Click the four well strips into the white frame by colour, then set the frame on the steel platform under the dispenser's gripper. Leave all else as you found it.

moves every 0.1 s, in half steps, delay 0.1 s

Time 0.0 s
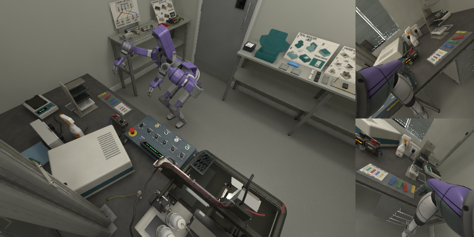C550 R380730574500600500425500434096t515488623i521606624m504606625r487607622e389717656 L463727508500600500575500566096t515512623i521394624m504394625r487393622e545712499

hold
R500496500 L500496500
R500488500e502494498 L500488500e494500499
R502476502e504484498 L502476502e490496499
R502466502e506472499 L502468502e492484499
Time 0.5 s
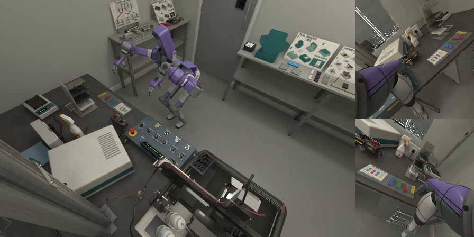C550 R380727575500600500425500434096t515488623i521606624m504606625r487607622e389716656 L463725509500600500575500566096t515512623i521394624m504394625r487393622e544712499

R502458500e506464499 L500460502e494472501
R500448500e508458497 L500450500e488470502
R500448500500500500500e508458497 L500446500498500500500e486470502
R500448500e508454499 L500448500e490466503
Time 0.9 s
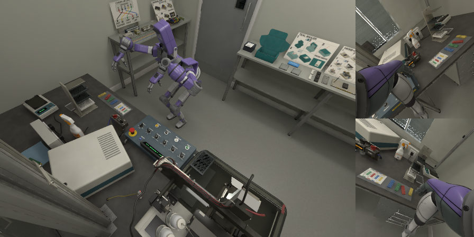C550 R380716575500600500425500434096t515488623i521606624m504606625r487607622e390707655 L464714509499600500575501566096t515512623i521394624m504394625r487393622e542706500

R500452500e508456501 L500452500500500500500e495462505
R500454500e508454499 L500454500e495464505
R500454500e506454501 L500454500e495462505
R498456500e506458501 L500456500e495464505
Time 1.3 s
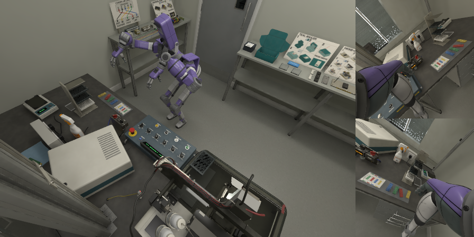C550 R380706575500600500425500434096t515488623i521606624m504606625r487607622e392697655 L464704509499600500575501566096t515512623i521394624m504394625r487393622e540698500

R500456500e506460499 L500456500e494464503
R500458500e506460499 L498458500e494466503
R500460500e504460501 L500460500e497466504
R500460500e504458501 L500460500e499466504
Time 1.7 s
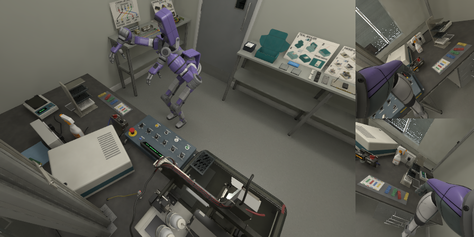C550 R380699575500600500425500434096t515488623i521606624m504606625r487607622e393691655 L463696509499600500575501566096t515512623i521394624m504394625r487393622e539692501

R500454498e506454499 L500454500e495462505
R500450498e506454499 L500450498e492462503
R500458500e504460501 L500458498e495466505
R500460500e504462501 L500462500e495466505
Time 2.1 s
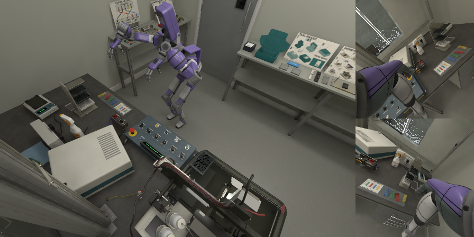C550 R380688575500600500425500434096t515488623i521606624m504606625r487607622e394680655 L464686509499600500575501566096t515512623i521394624m504394625r487393622e538683502

R500456500e504456501 L498456500e497464504
R500454500e506454501 L500452500e495460505
R500454500e506454501 L500454500e495462505
R500458500e506454503 L500460500e497466504
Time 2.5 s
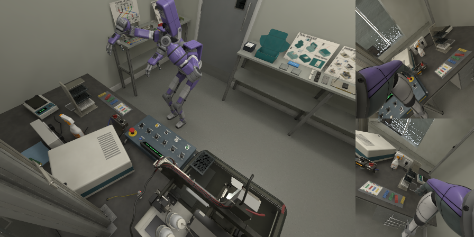C550 R380680575500600500425500434096t515488623i521606624m504606625r487607622e395673655 L463678509499600500575501566096t515512623i521394624m504394625r487393622e537677503

R498468498e507460505 L500468500e499470504
R498480500e505470505 L498478500e499480504
R500490500 Le494496503
R500496500
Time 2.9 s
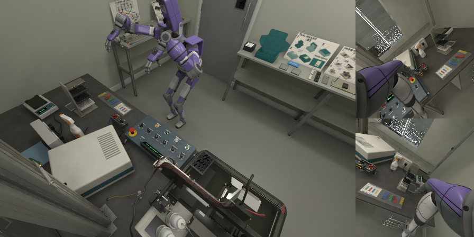C550 R380674575500600500425500434096t515488623i521606624m504606625r487607622e396664656 L463671509499600500575501566096t515512623i521394624m504394625r487393622e537671503

L500502498
R500498500 L500496498500500500500
hold
hold
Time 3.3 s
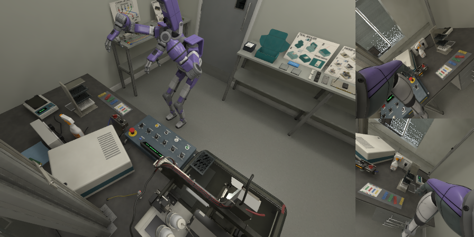C550 R380674574500600500425500434096t515488623i521606624m504606625r487607622e396664656 L463672508500600500575500566096t515512623i521394624m504394625r487393622e536671504

B503501504
B514505517
L500500498 B529511534
B539515546
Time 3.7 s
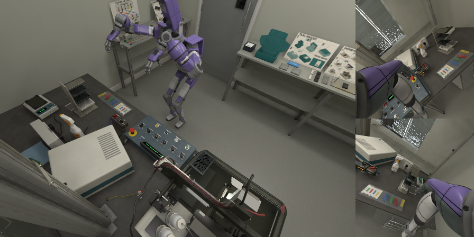C550 R380673564500600499428499430096t515488623i521606624m504606625r487607622e392664645 L467671502499600499572501569096t515512623i521394624m504394625r487393622e539671500

L496506488 B541516548
B533513539
B518507521
hold
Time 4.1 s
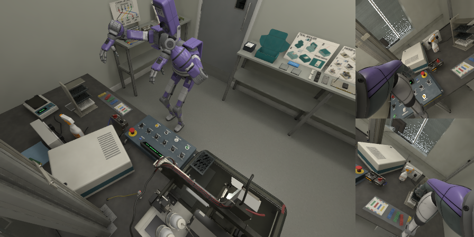C550 R381674534500600500436500423096t515488623i521606624m504606625r487607622e385664621 L473672482500600500564500577096t515512623i521394624m504394625r487393622e546671490

hold
hold
hold
hold
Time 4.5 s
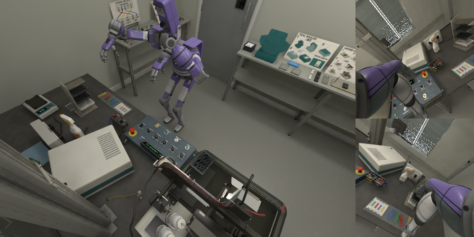C550 R381674536500600500436500423096t515488623i521606624m504606625r487607622e385664619 L474672484500600500564500577096t515512623i521394624m504394625r487393622e547671490

hold
hold
hold
hold
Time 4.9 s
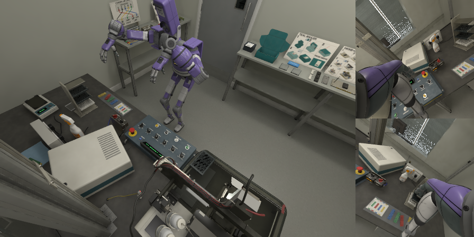C550 R381674536500600500436500423096t515488623i521606624m504606625r487607622e385664619 L474672483500600500564500577096t515512623i521394624m504394625r487393622e547671490

hold
R502500500
R506502497498500496500
R513506494494500489500
R521510491493500481500e499506506
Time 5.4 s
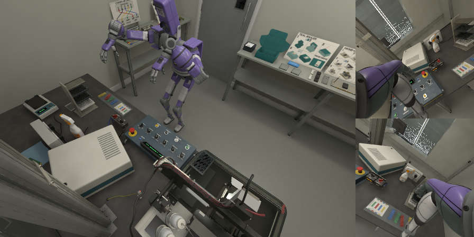C550 R382674535501600499436500423096t515488623i521606624m504606625r487607622e385664619 L474672483500600500564500577096t515512623i521394624m504394625r487393622e547671490

R531514488491500475500e499504506
R541514487488500469500e499506506
R549514486487500461500e498512512
R556508485486502451500e498514512
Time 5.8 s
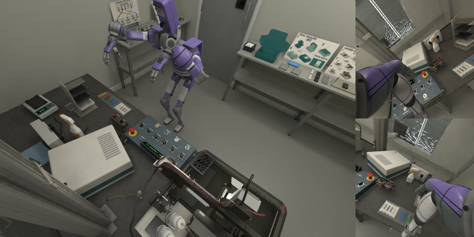C550 R389677533517598493437506423096t515488623i521606624m504606625r487607622e385666620 L474672483500600500564500577096t515512623i521394624m504394625r487393622e547671490

R562506484487504443500e498516512
R571496485486508435500e498518514
R575488488489510427500e498518518
R573476491490512421500e499520520
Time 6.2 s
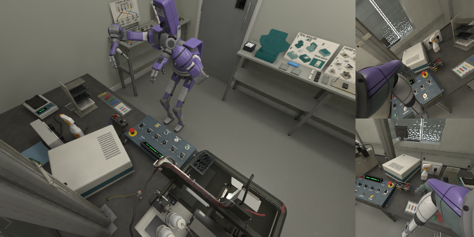C550 R405677529558579481440525424096t515488623i521606624m504606625r487607622e384669623 L474672483500600500564500577096t515512623i521394624m504394625r487393622e547671490

R572464493492516410500e499522522
R562452496500518403500e499522522
R550436498504520393500e499522524
R532426498509522386500e500524528
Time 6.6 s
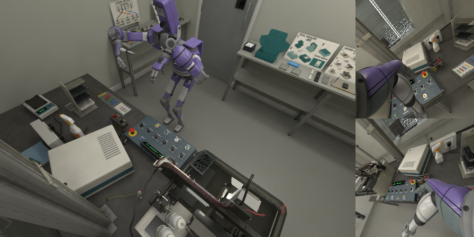C550 R421666527591528470459557429096t515488623i521606624m504606625r487607622e384674628 L474672483500600500564500577096t515512623i521394624m504394625r487393622e547671490

R510422497515524383500e502522528
R485422496522522376500e502520530
R461424495527522369500
R434438492531520367500
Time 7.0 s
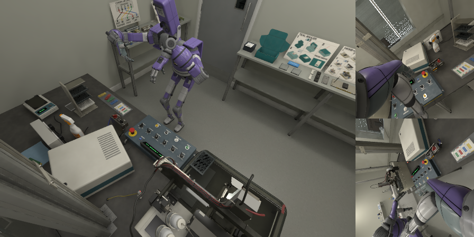C550 R422650526583465456502579439096t515488623i521606624m504606625r487607622e384676632 L474671483499600500564500577096t515512623i521394624m504394625r487393622e547671490

R412448491535520362500e506522528
R388470488536520356500e506518529
R367492489536520354500e506514528
R350522491535524350500e506514528
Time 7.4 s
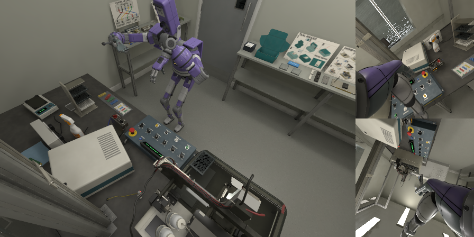C550 R403637523515427434566557452096t515488623i521606624m504606625r487607622e385681638 L474671483500600500564500577096t515512623i521394624m504394625r487393622e547671490

R342544498533528349500
R350570507530532355500
R367584517525534366500 L500500500
R389594529523536378500
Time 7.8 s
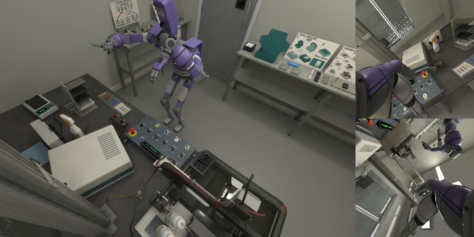C550 R368647522440472425580484442096t515488623i521606624m504606625r487607622e386683643 L474672483500600500564500577096t515512623i521394624m504394625r487393622e547671490

R408600538521536384500
R431600545521536394500
R452598551520536403500
R471594554519536411500e503506508
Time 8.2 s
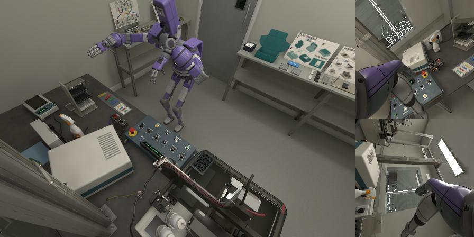C550 R347673531431549447522444420096t515488623i521606624m504606625r487607622e387684647 L474672483500600500564500577096t515512623i521394624m504394625r487393622e547671490

R485584556520536421500e503508506
R493576557521534429500e501502504
R499564557521532441500e501502504
R505552554520528449500e500502502
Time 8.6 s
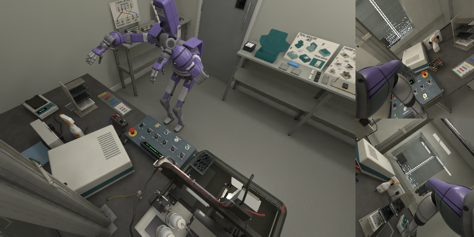C550 R345692544459586471473457414096t515488623i521606624m504606625r487607622e387685648 L474672483500600500564500577096t515512623i521394624m504394625r487393622e547671490

R511544551520526455500e500500498
R510534547519522463500e500500498
R510528543518518469500e500502498
R509522539517516474500e500502498
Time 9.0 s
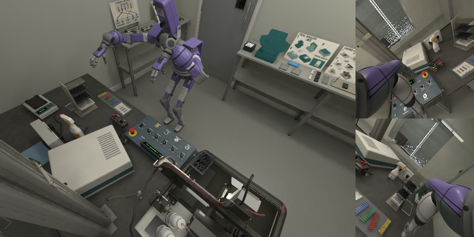C550 R348700554481597487450479416096t515488623i521606624m504606625r487607622e388685648 L474672483500600500564500577096t515512623i521394624m504394625r487393622e547671490

R510516533513514478500e500502498
R509512525512510482500
R506510517509506489500
R504504512505504493500
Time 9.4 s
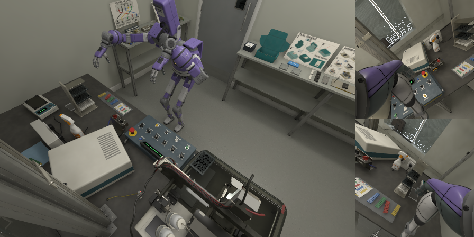C550 R351704562498600498439497421096t515488623i521606624m504606625r487607622e387686648 L474672483500600500564500577096t515512623i521394624m504394625r487393622e547671490

hold
R500500502
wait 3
Ri501500500r500492501
Ri502500500m501500500r500462496
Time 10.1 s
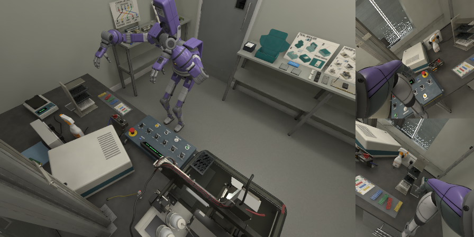C550 R351705563500600500438500422096t515488623i521606624m504606625r488605622e388685648 L474672483500600500564500577096t515512623i521394624m504394625r487393622e547671490

Ri502500500m502500500r502438471
Rm502500500r502448450
Rr503475455
Rr501496475
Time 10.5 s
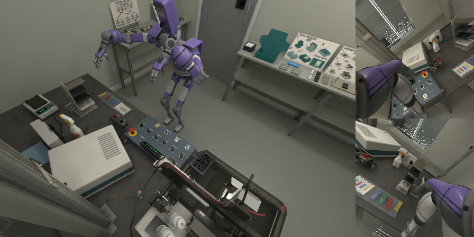C550 R351705563500600500438499422096t515488623i523606624m506606625r490541582e388685648 L474672483500600500564500577096t515512623i521394624m504394625r487393622e547671490

hold
Rr500501496
R499508496t500505501i500492501m500495500r500500498
R501522490
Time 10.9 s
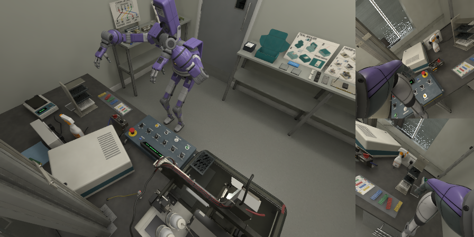C550 R351705563500600500438499422096t515489623i523603625m506605625r490540567e388686648 L474672483500600500564500577096t515512623i521394624m504394625r487393622e547671490

R499542478t500504501i501493500m500495500
R496560468500494500500t500505500m500495500
R497576460500486500500t500503500m500499500
R496588456500480500500t500510501i500496501m500496500r500500499
